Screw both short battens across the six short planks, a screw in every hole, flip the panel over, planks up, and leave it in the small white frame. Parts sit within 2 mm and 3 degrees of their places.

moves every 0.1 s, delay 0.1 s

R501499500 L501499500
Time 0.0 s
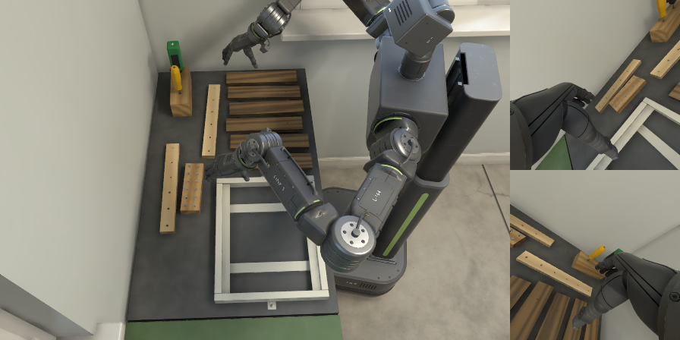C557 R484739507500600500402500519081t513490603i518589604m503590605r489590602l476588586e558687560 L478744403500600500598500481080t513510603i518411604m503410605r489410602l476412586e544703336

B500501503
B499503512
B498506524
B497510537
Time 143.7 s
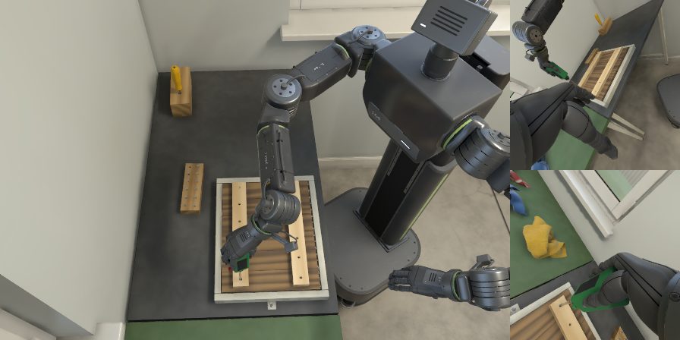C557 R488747344497600500410498457036t509517607i520565609m501566610r485565605l473546593e512697431 L590746328500600500588500453080t513510603i518411604m503410605r489410602l476412586e680709334

hold
hold
hold
hold
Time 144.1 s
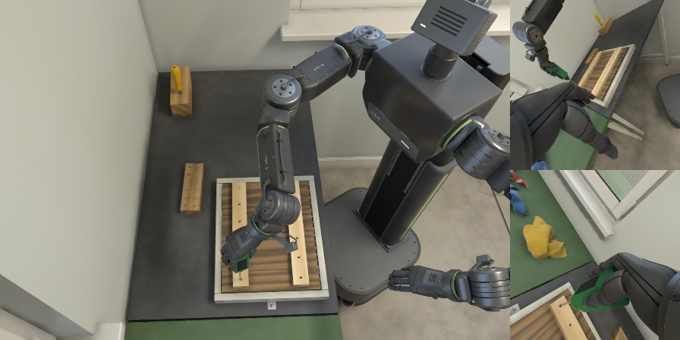C557 R488747344497600500410498457036t509517607i520565609m501566610r485565605l473546593e512697431 L590746328500600500588500453080t513510603i518411604m503410605r489410602l476412586e680709334

hold
hold
hold
hold
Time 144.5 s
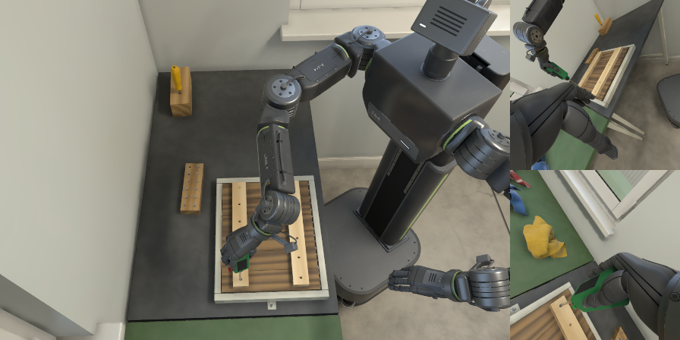C557 R488748344497600500410498457036t509517607i520565609m501566610r485565605l473546593e512698431 L590746328500600500588500453080t513510603i518411604m503410605r489410602l476412586e680709334

hold
R500508501
R499510501
R499511501
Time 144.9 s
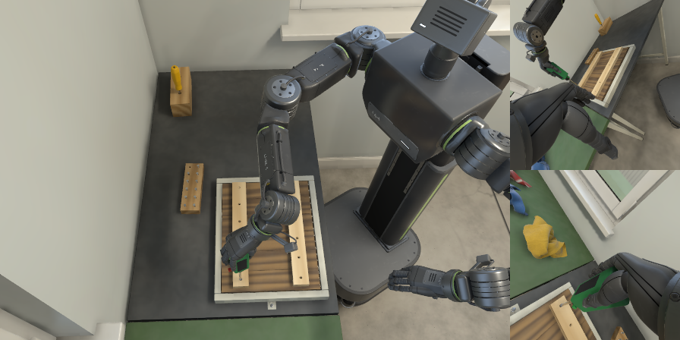C557 R488748344497600500410498457036t509517607i520565609m501566610r485565605l473546593e512698431 L590746328500600500588500453080t513510603i518411604m503410605r489410602l476412586e680709334

hold
Rt507534491
R499511502t509534492
Rt510534492
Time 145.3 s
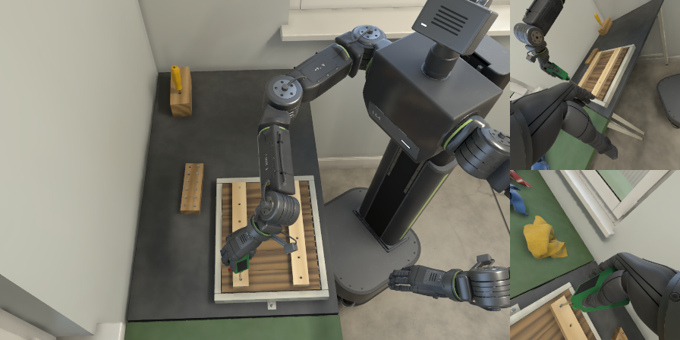C557 R488748344497600500410498456036t511517607i521565609m501566610r486564605l474546593e512698430 L590746328500600500588500453080t513510603i518411604m503410605r489410602l476412586e680709334

R500511501
R500511501
Rt504534491
R499511501
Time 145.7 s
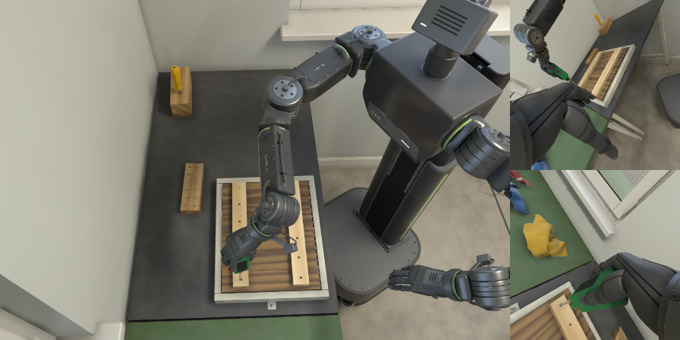C557 R488748344497600501410498456035t514517608i521565609m502565610r486563605l475545593e513698430 L590746328500600500588500453080t513510603i518411604m503410605r489410602l476412586e680709334

R499511501
R499511501
hold
R500511501
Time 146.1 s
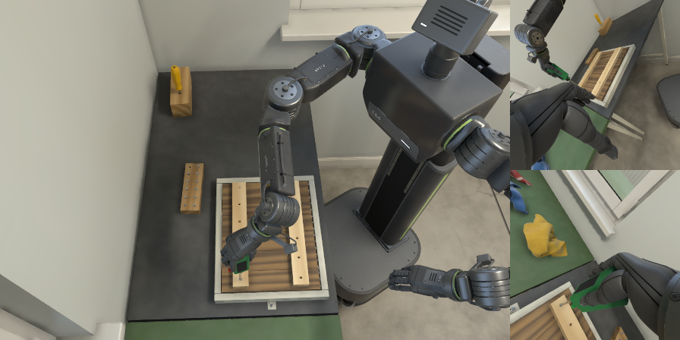C557 R488749344497600501410498456035t514517608i521565609m502565610r486563605l474545593e513699430 L590746328500600500588500453080t513510603i518411604m503410605r489410602l476412586e680709334

R500511501
R500511501
R499511502
R499511502
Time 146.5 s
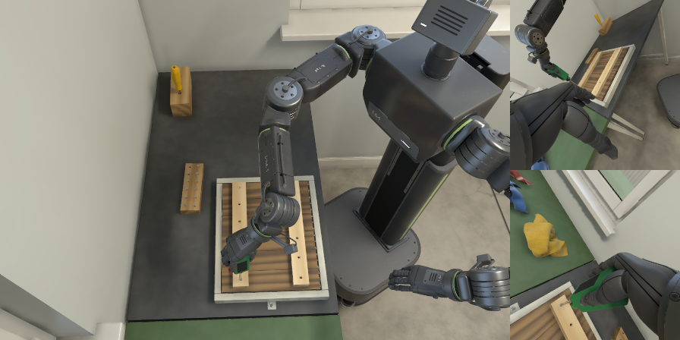C557 R488749344497600501410498456036t514517608i521565609m502565610r486563605l474545593e513699430 L590746328500600500588500453080t513510603i518411604m503410605r489410602l476412586e680709334

R499511502
R499512501
hold
hold
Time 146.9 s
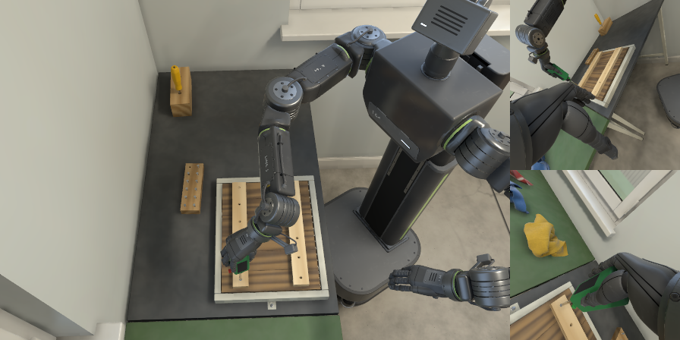C557 R488749344497600501410498456036t512517607i521565609m502566610r486564605l474545593e513699430 L590746328500600500588500453080t513510603i518411604m503410605r489410602l476412586e680709334

hold
hold
hold
R499508502
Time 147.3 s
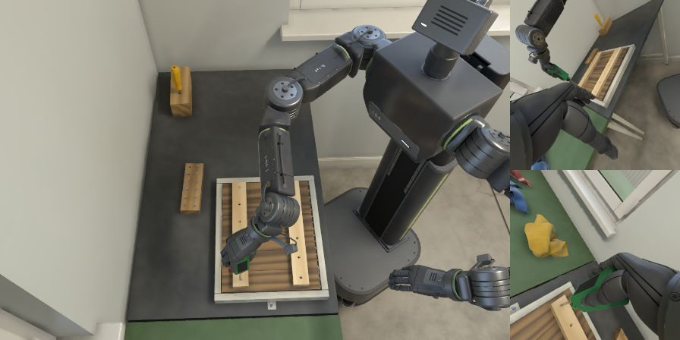C557 R488750344497600501411498455036t512517607i521565609m502566610r486564605l474545593e513699430 L590746328500600500588500453080t513510603i518411604m503410605r489410602l476412586e680709334

R500504502
R500500502
R500497502
R501491502
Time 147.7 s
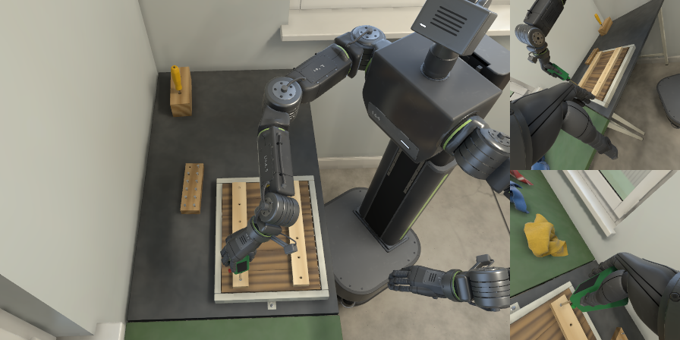C557 R488749344498600501410498456036t514517608i521565609m502565610r486563605l474545593e513699430 L590746327500600500588500453080t513510603i518411604m503410605r489410602l476412586e680709334

R501485503
R498480512e493483510
R493479524e485479522
R485484542t496530492e475480539
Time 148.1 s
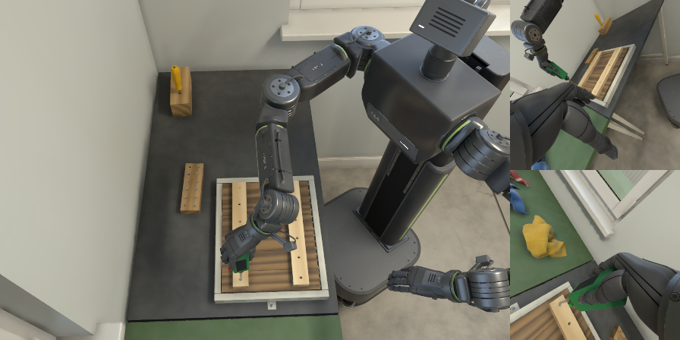C557 R487746345498600501410499457035t517518608i521566609m502565610r486562605l475544593e512697431 L589746327500600500588500453080t513510603i518411604m503410605r489410602l476412586e680709335

R479490556t491528492e471481550
R475495565t488526492e471481560
R475498569t488526493e475480562
R475499570t490526493i499492500e479485564
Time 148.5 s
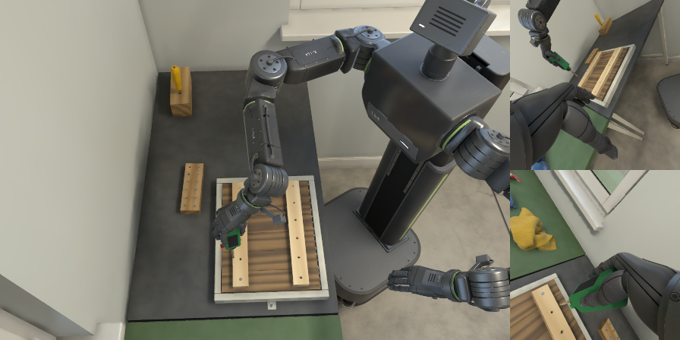C557 R481743361498600500410498457036t512516607i520564609m502565610r486562605l474545593e503690445 L589746328500600500588500453080t513510603i518411604m503410605r489410602l476412586e680709335

R475499571i499494500m501489498l503499500e482492566
R474499571e486497566
R474499571e491498567
R474499571e495501565
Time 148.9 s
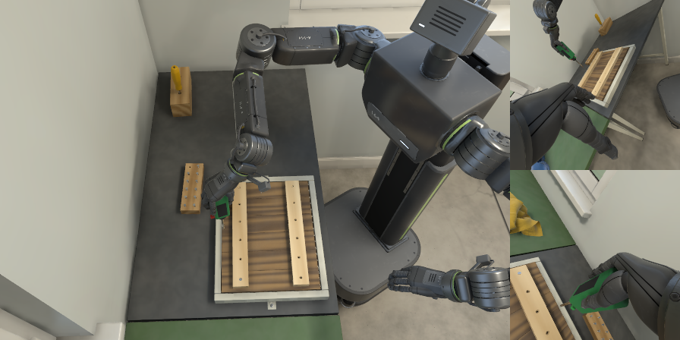C557 R473743382498600500410498457036t510515607i521564609m501564610r486562605l473545593e497687465 L590746327500600500588500453080t513510603i518411604m503410605r489410602l476412586e680709335

R474498571e500500566
R474498571e504502565
R474499570e507508563
R474499570
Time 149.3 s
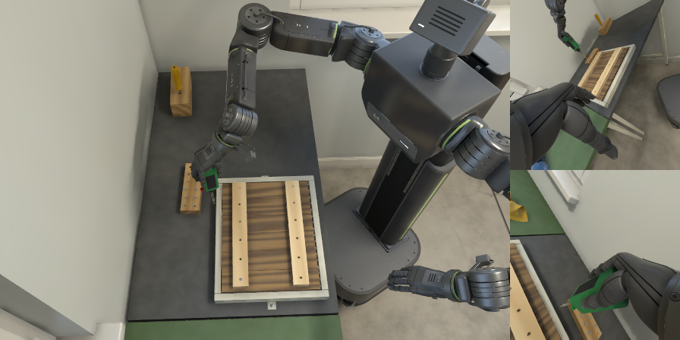C557 R465743404498600500410498457036t510515607i521564609m501564610r486562605l473545593e496687486 L589746328500600500588500453080t513510603i518411604m503410605r489410602l476412586e680709335

R474499570
R474499570
R475500569
R477507565
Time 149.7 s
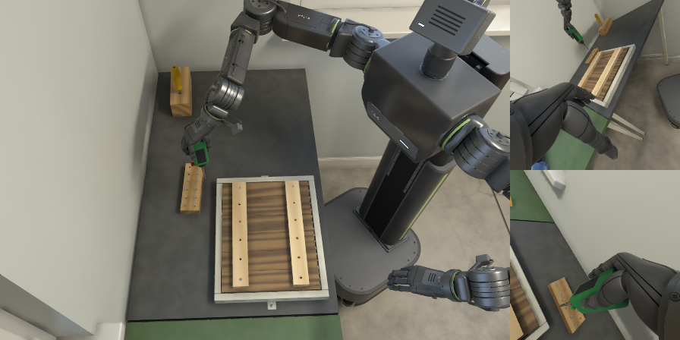C557 R456743425498600500410499457036t510515607i521564609m501564610r486562605l473545593e500690506 L589746328500600500588500453080t513510603i518411604m503410605r489410602l476412586e680709335

R479516558
R485523542e512510523
R492526525e506506511
R497519512
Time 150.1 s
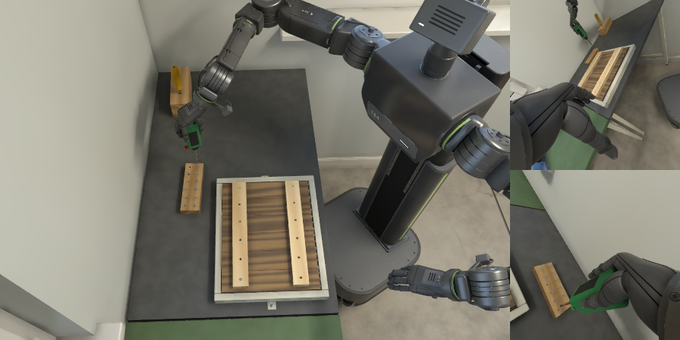C557 R449749443499600500410499457036t510515607i521564609m501564610r486562605l473545593e506694519 L589746328500600500588500453080t513510603i518411604m503410605r489410602l476412586e680709334

hold
hold
hold
hold
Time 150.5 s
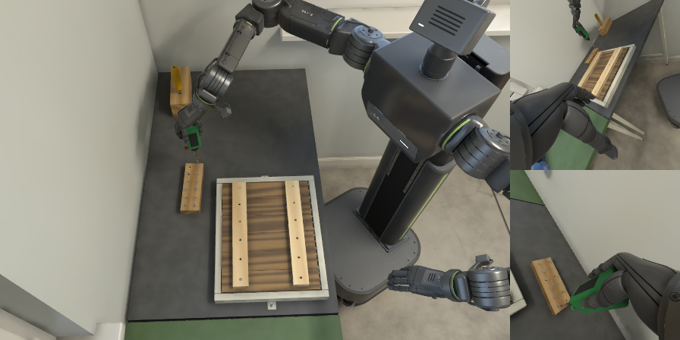C557 R449752444498600500410499457036t510515607i521564609m501564610r486562605l473545593e506695520 L589746328500600500588500453080t513510603i518411604m503410605r489410602l476412586e680709334

R501499500
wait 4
R502498499
hold
hold
hold
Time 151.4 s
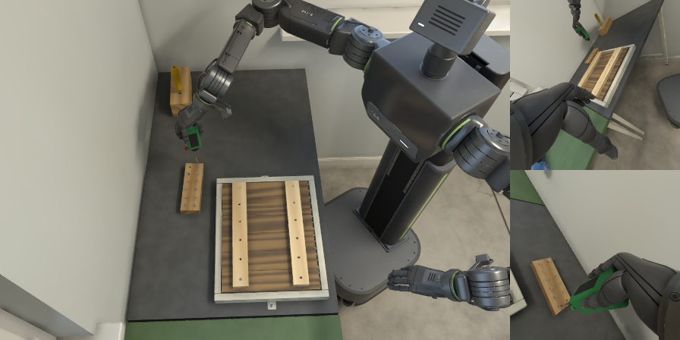C557 R449752443498600500410499457036t510515607i521564609m501564610r486562605l473545593e506695519 L589746328500600500588500453080t513510603i518411604m503410605r489410602l476412586e680709335

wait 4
R500499500
R500500500501500501500
R500501500
hold
R501502501
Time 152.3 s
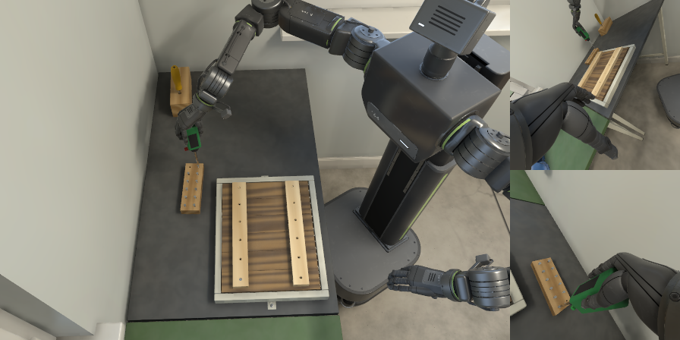C557 R449753443498600501410499457036t510515607i521564609m501564610r486562605l473545593e506695519 L589746328500600500588500453080t513510603i518411604m503410605r489410602l476412586e680709335

R501503501
R501503501
R501504500
R501505500
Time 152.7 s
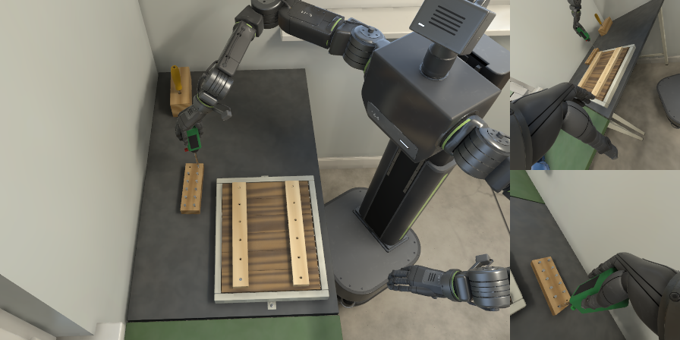C557 R449754443498600501410499457036t510515607i521564609m501564610r486562605l473545593e506695519 L589746328500600500588500453080t513510603i518411604m503410605r489410602l476412586e680709335

R502506500
R502506501
R502506501
hold
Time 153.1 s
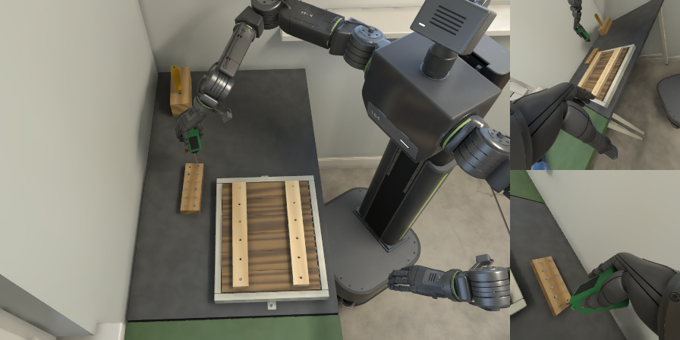C557 R449755443497600501410498457036t510515607i521564609m501564610r486562605l473545593e505696518 L590746328500600500588500453080t513510603i518411604m503410605r489410602l476412586e680709334

hold
R500503502
R500499502t504524496
R500495502t505522497
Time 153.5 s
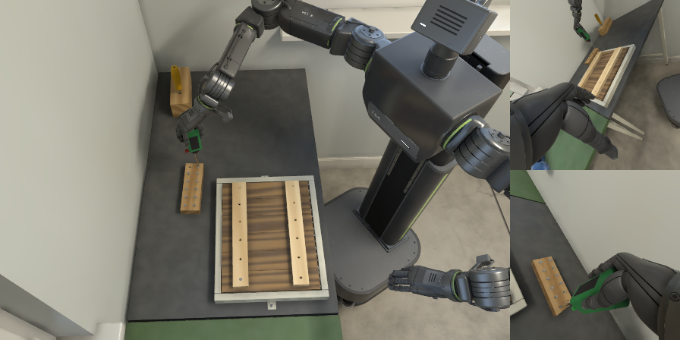C557 R449755443497600501410498457036t509515607i521563609m501564610r486562605l473545593e505696518 L590746328500600500588500453080t513510603i518411604m503410605r489410602l476412586e680709334

R501491502t505520497
R501483501t501520497r502488497
R502473501t497519496m501491498r502489497l502501500
R502464500t493519496i499493500
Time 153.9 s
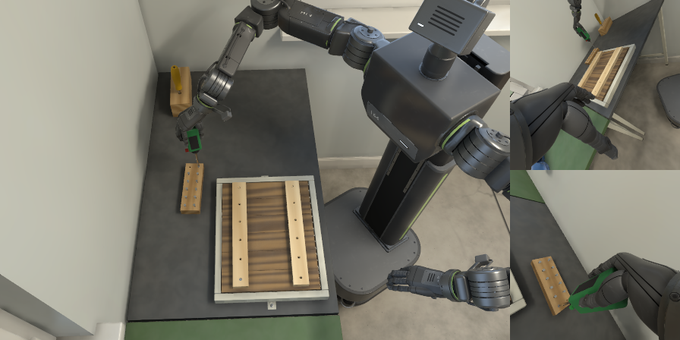C557 R449753443498600501410499457036t514515607i521564609m501563610r486561605l474543593e506695519 L589746328500600500588500453080t513510603i518411604m503410605r489410602l476412586e680709334

R503460499
R508462492500499500500
R517468482500498500500
R528478467500496500500t500519497e493488486
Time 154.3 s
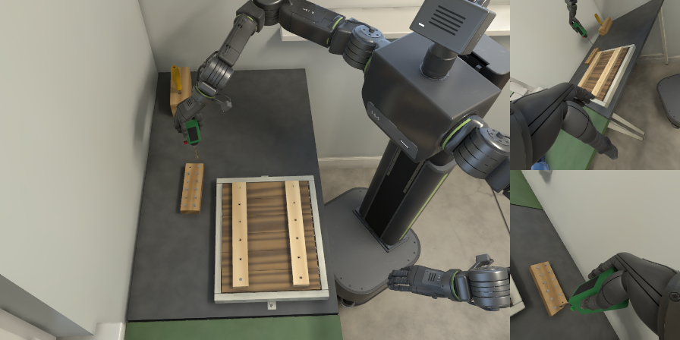C557 R450743443498600501410498457036t511514607i521562609m501563610r486561605l473544593e506693520 L589746328500600500588500453080t513510603i518411604m503410605r489410602l476412586e680709335

R538488456500495500500e489489478
R545494447500494500500e486488470
R549498444500494500500t497518497e484490463
R550498442500494500500t496518496e484489459
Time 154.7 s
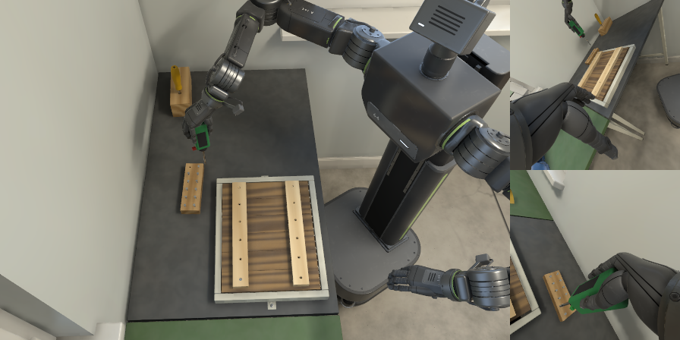C557 R461737428498600501412498452036t512514607i521562609m501563610r486561605l474544593e502689511 L589746328500600500588500453080t513510603i518411604m503410605r489410602l476412586e680709334

R550499443500494500500t495519496e485489454
R550499442500494500500
R550499442500494500500
R551498442500494500500e491487442
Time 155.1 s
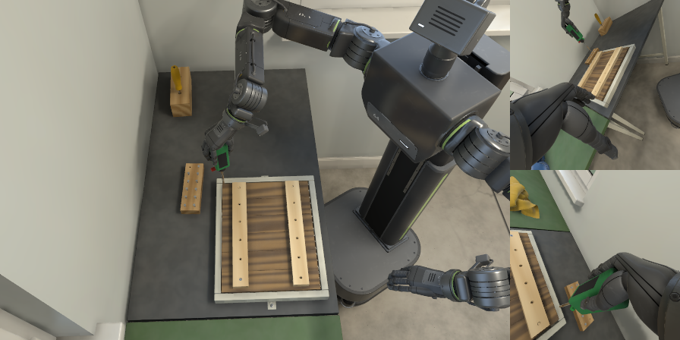C557 R476738410497600501415498447036t511513606i521562609m501562610r486561605l474544593e498686496 L589746328500600500588500453080t513510603i518411604m503410605r489410602l476412586e680710334

R551498442500493500500e496481438
R551498443499493500500e502475435
R550499443499494500500e507474434
R550498443499494500500e511481433
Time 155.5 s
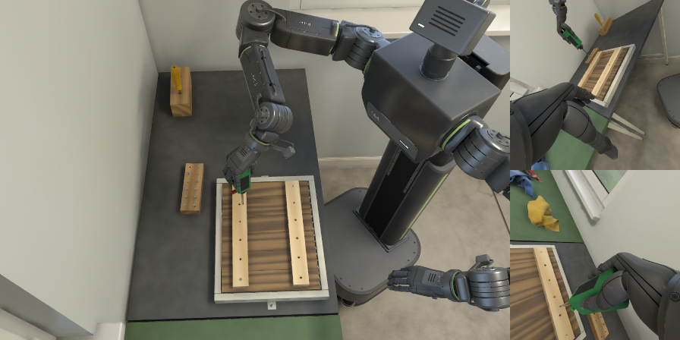C557 R490738394497600501419498442036t511513606i521562609m501562610r486561605l473544593e497681482 L589746327500600500588500453080t513510603i518411604m503410605r489410602l476412586e680709335

R550498443500494500500e516482432
R550498443500494500500e521483433
R550498443500494500500e525487434
R550498443499494500500e527495437
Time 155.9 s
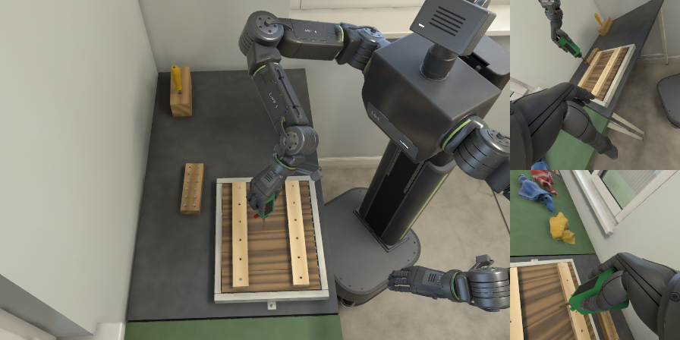C557 R505738376497600501423499437036t511513606i521562609m501562610r486561605l473544593e501675460 L589746327500600500588500453080t513510603i518411604m503410605r489410602l476412586e680709335

R550499444499494500500e529502439
R548498445499494500500
R545499449499494500500e526519449
R536503459499495500500e519528459
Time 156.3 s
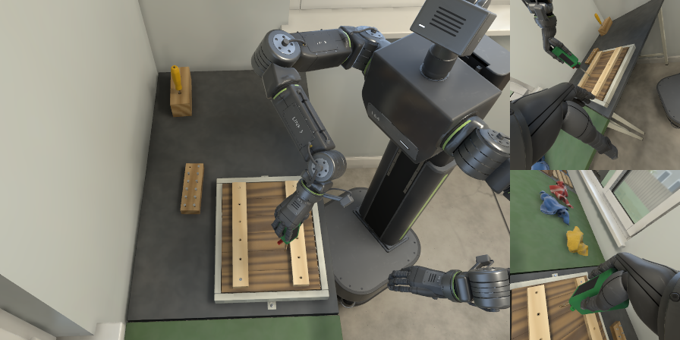C557 R522738355497600501427499431036t511513606i521562609m501562610r486561605l473544593e512675437 L590746327500600500588500453080t513510603i518411604m503410605r489410602l476412586e680709334

R526507471e512532470
R515507484e506525483
hold
hold
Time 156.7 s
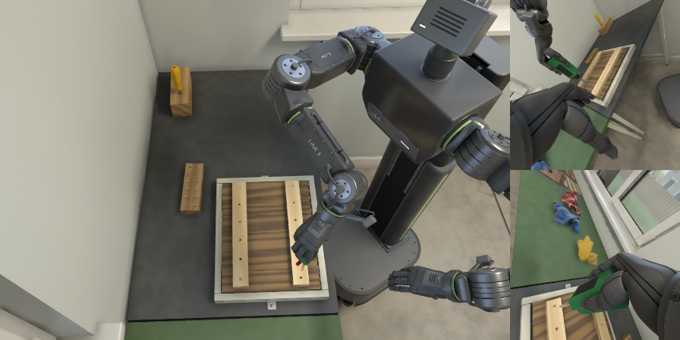C557 R530739346497600501430498429036t511513606i521562609m501562610r486561605l473544593e515682430 L590746327500600500588500453080t513510603i518411604m503410605r489410602l476412586e680709334

hold
R500499502500499500500
hold
hold
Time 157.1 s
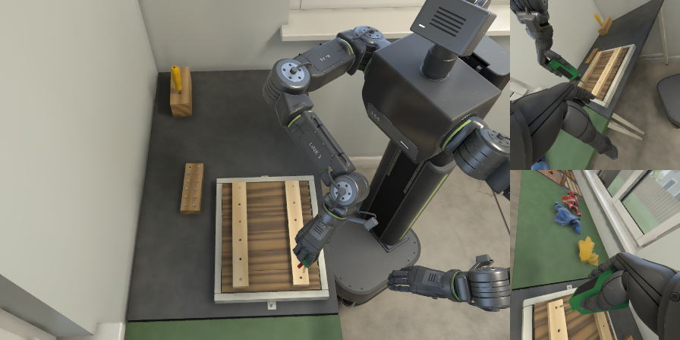C557 R531740345497600500430498429036t511513606i521562609m501562610r486561605l473544593e515683430 L589746327500600500588500453080t513510603i518411604m503410605r489410602l476412586e680709334

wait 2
R501498502
hold
R501498503
hold
R500498503
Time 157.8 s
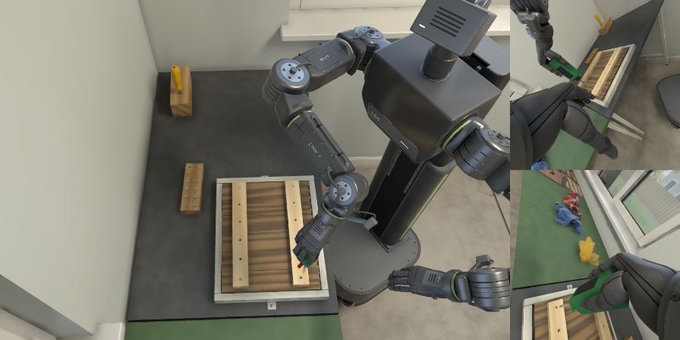C557 R531740345497600500430498428036t511513606i521562609m501562610r486561605l473544593e515684430 L589746327500600500588500453080t513510603i518411604m503410605r489410602l476412586e680709334

hold
hold
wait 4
R490498514e495488510
R479499527e486484524
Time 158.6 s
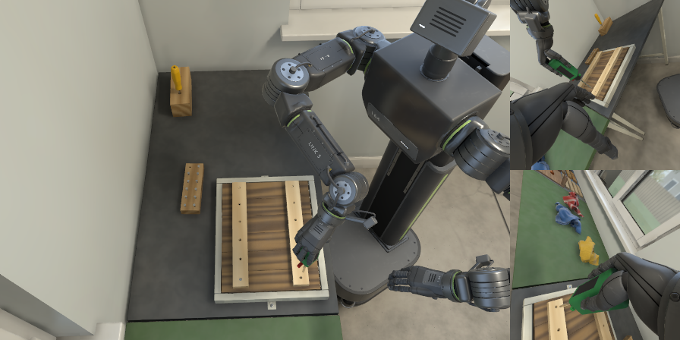C557 R531740346497600500430498428036t511513606i521562609m501562610r486561605l473544593e515683430 L589746327500600500588500453080t513510603i518411604m503410605r489410602l476412586e680709334

R466499543e476483540
R459500553e471488551
R454499559
R452500561
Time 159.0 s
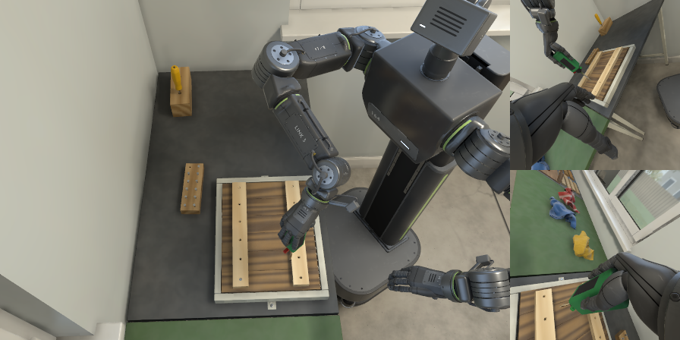C557 R521740358497600500430498428036t511513606i521562609m501562610r486561605l473544593e508679440 L589746327500600500588500453080t513510603i518411604m503410605r489410602l476412586e680709334

R452500561
R452500561e480501568
R452500561e484506569
R451500561
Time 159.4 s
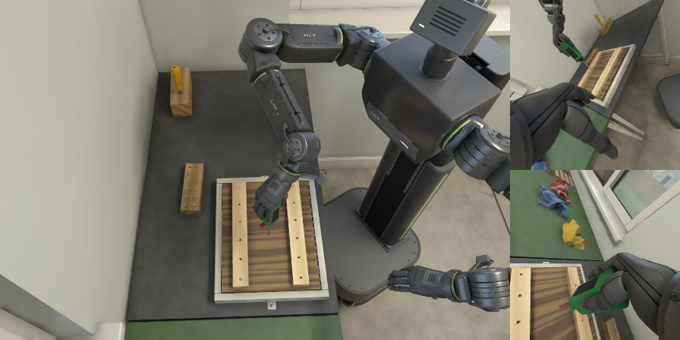C557 R505741376497600500430498428036t511513606i521562609m501562610r486561605l473544593e500679461 L589746327500600500588500453080t513510603i518411604m503410605r489410602l476412586e680709335

R451500561
R451500561
R452500561e504509566
R452500561e508509562
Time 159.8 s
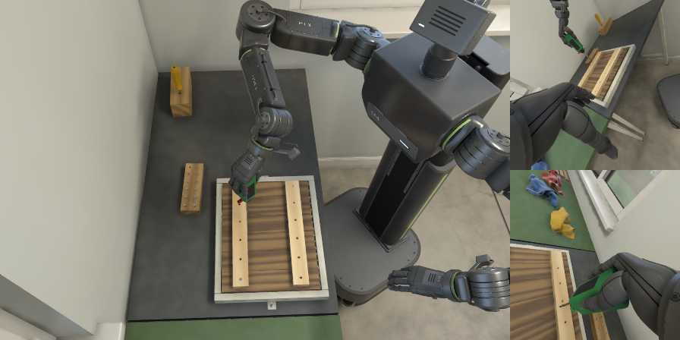C557 R490741395497600500430498428036t511513606i521562609m501562610r486561605l473544593e497682483 L589746328500600500588500453080t513510603i518411604m503410605r489410602l476412586e680709335

R452500561500501501500e512508561
R452500561e514510555
R452500561e516511551
R452500561e517512546
